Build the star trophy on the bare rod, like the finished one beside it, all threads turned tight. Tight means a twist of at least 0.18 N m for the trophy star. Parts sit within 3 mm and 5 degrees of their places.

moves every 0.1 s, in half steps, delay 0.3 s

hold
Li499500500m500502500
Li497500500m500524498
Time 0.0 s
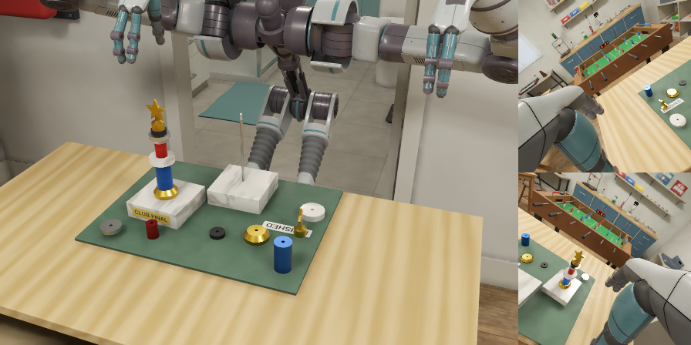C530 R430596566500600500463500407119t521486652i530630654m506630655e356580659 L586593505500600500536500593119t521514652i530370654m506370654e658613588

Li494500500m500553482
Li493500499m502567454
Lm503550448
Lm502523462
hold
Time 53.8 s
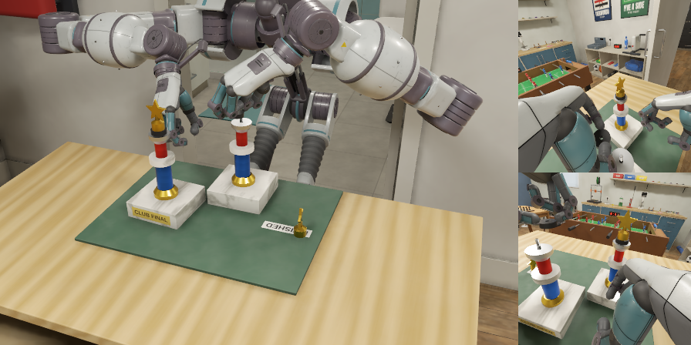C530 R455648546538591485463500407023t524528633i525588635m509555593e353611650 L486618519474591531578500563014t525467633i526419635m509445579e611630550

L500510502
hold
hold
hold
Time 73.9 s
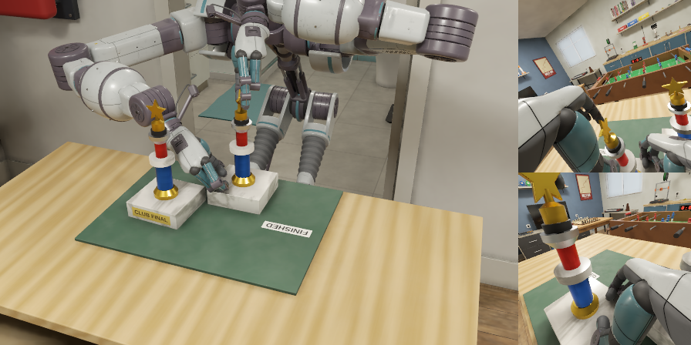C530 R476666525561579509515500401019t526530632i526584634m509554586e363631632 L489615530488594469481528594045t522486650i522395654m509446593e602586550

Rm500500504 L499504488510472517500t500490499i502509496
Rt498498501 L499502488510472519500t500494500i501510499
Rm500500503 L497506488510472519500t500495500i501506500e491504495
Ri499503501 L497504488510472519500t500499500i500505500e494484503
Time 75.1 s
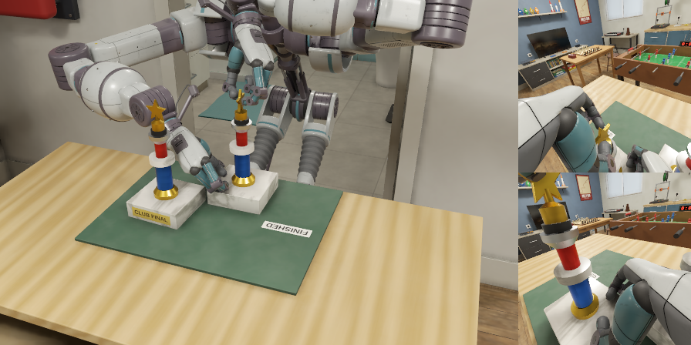C530 R476666525561579509515500401020t526529632i525585634m509554591e363631632 L488616526471593476438500578012t524465634i526420635m509446593e599579551

Lt500499500i500499500m500499500
Lt500499500i500501500
Lt500499500i500498500m500500502
Lt500499500i500499500
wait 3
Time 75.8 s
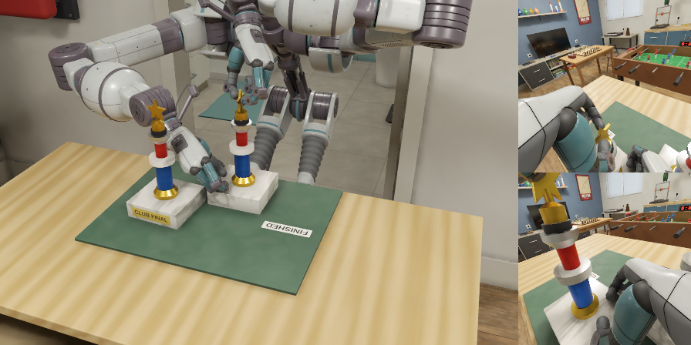C530 R476666525561579509515500401020t526529632i525585634m509554591e363631632 L488616526471593476438500578008t524462633i526422635m509446593e599579551

L498502496
L498504496
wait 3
L502500496504514497500
L505500495507530491500
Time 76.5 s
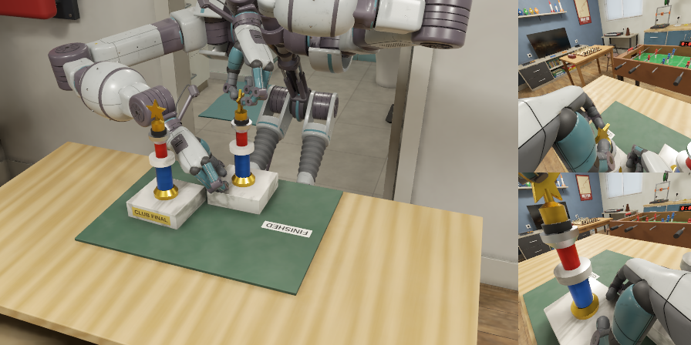C530 R476666525561579509515500401020t526529632i525585634m509554591e363631632 L488616526471593476438500578008t524462633i526422635m509446593e599580551

L507498495507540489500
L502500496507540489500e533504512
L500500496507540489500
L498500496506540487500
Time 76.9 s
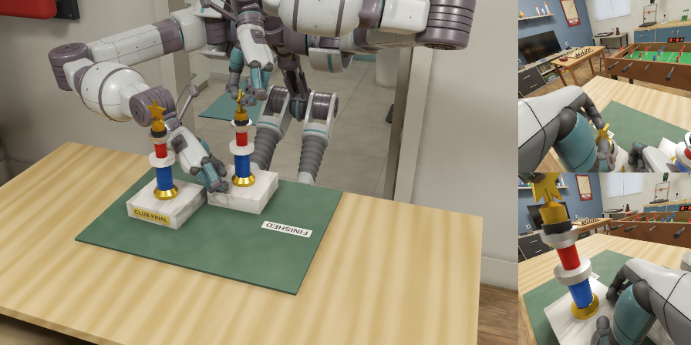C530 R476666525561579509515500401020t526529632i525585634m509554591e363631632 L488616526472595483448500586008t524462633i526422635m509446593e601580552

L501500494503540488500
L501500494503540488500
L500500496503540488500t499499500
L500500496502540486500i500501501e519506506
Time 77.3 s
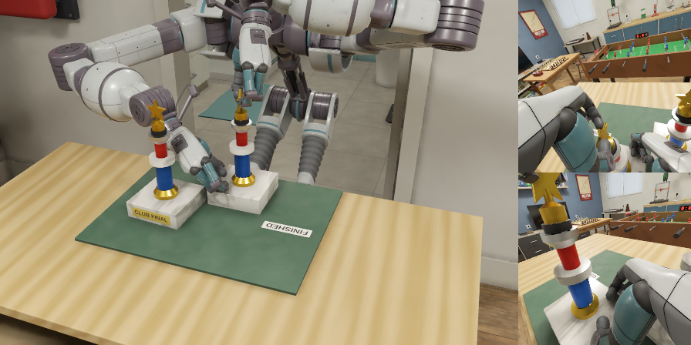C530 R476666525561579509515500401020t526529632i525585634m509554591e363631632 L488616526479598495477500597008t525462633i526421635m509446593e607582554

L500502496502540486500
L498502496499540488500t498499499
L498500496499542488500e514508504
L498500496497542488500t498498499
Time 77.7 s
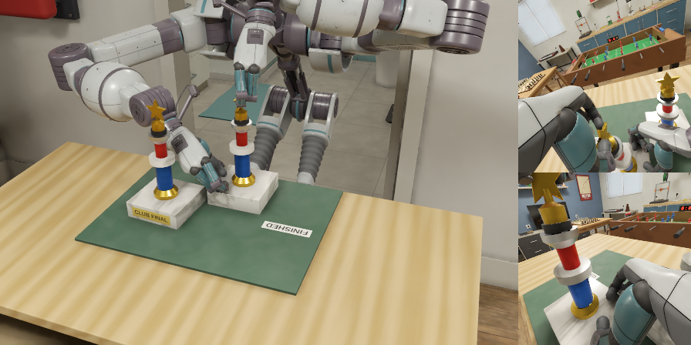C530 R476666525561579509515500401020t526529632i525585634m509554591e363631632 L489616526487599500501500600009t525463634i526421635m509446593e610584554

L498500496497540488500
L498502496497540490500i500501499e515504506
L498502496498540496500t499498499
L500502496500540500500
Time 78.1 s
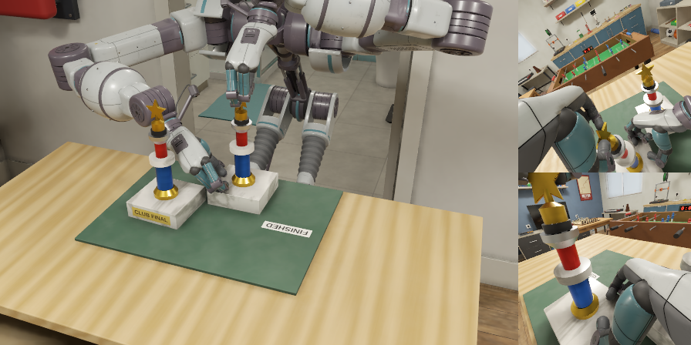C530 R476666525561579509515500401020t526529632i525585634m509554591e363631632 L489615525496600501529500596009t524463634i526422636m509446593e612585555

L500502496502540502500
L498500496502540500500
L498500496500540500500t499497498
L498500498500540502500i500501499
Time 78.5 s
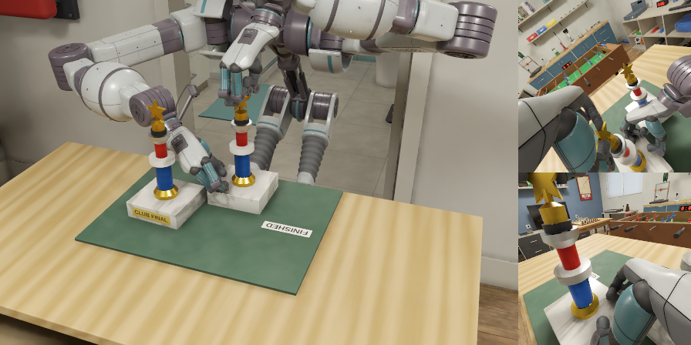C530 R476666525561579509515500401020t526529632i525585634m509554591e363631632 L489616525500600500554500584008t524462634i526422636m509446593e615587556

L498502498502540502500e512514503
L498500496502540500500
L498500498502540500500
L498500498502540500500
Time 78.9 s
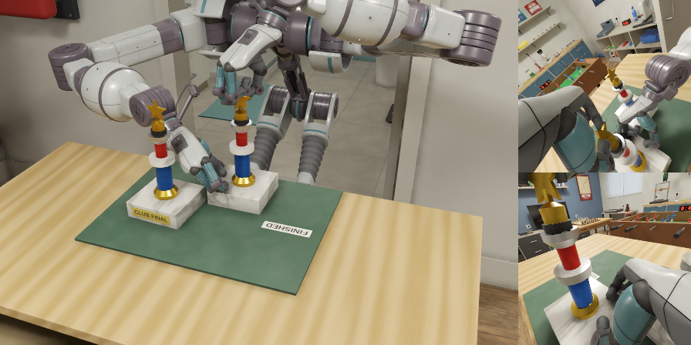C530 R476666525561579509515500401020t526529632i525585634m509554591e363631632 L489616525500600499578501563008t524462633i526421635m509446593e619592557

L498500498502540500500
L496500498502540500500i500502499
L496500498502540500500t499498499
L496500498502542500500i500503499e489514491
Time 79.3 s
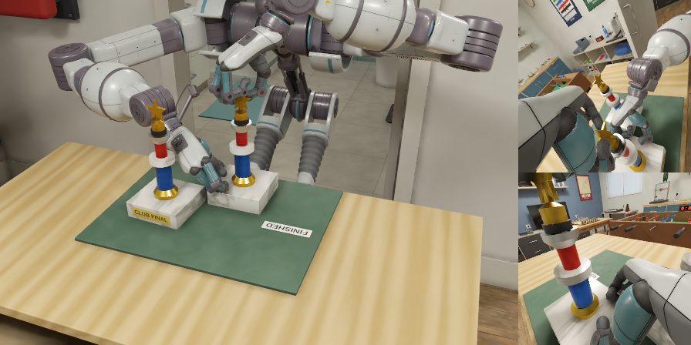C530 R476666525561579509515500401020t526529632i525585634m509554591e363631632 L489616525500600499592500540008t524462633i526421635m509446593e619596556

L496500498500542500500
L496500498500540500500
L498500500500530500500t498497499
L498500500502520500500
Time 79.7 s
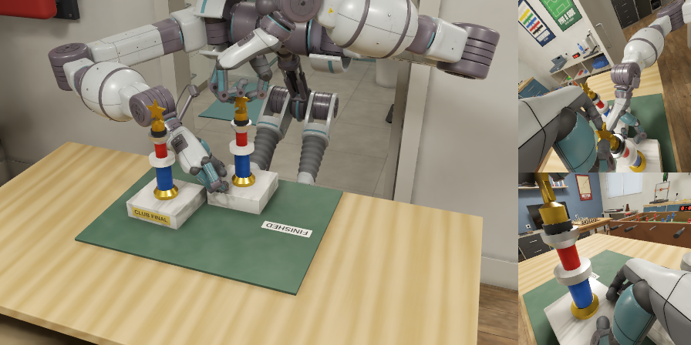C530 R476666525561579509515500401020t526529632i525585634m509554591e363631632 L488616525500600500599500516008t525462633i526421635m509446593e617598554

L498500500502514498500
L498500500502514498500
L498500500500514498500e491498493
L498500498500516500500t498496499
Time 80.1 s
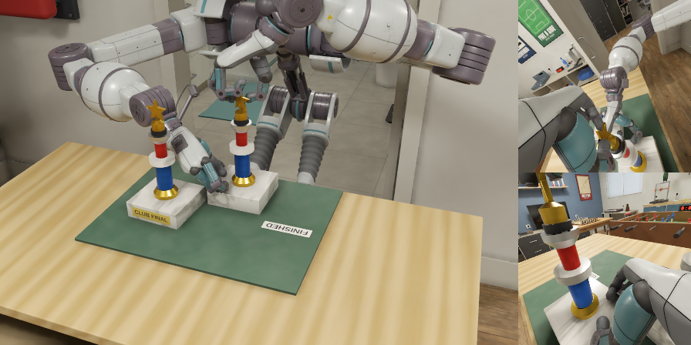C530 R476666525561579509515500401020t526529632i525585634m509554591e363631632 L488616525499600500600501497009t525462633i526421636m509446593e615601552

L498500500500524500500i501503499
L498500500500532500500
L496500500500530498500
L498500500500522498500t498496499e481496492
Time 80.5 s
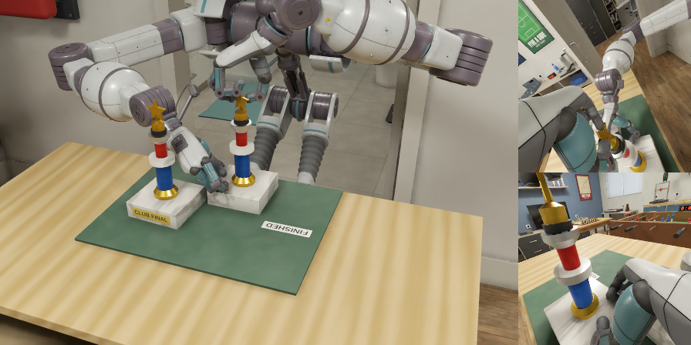C530 R476666525561579509515500401020t526529632i525585634m509554591e363631632 L488616525500600500599500487008t525462633i526421636m509446593e613601551

L498500500500516498500i500504498
L498500500502514500500t497496498
L498502500502514500500
L498502500500516498500
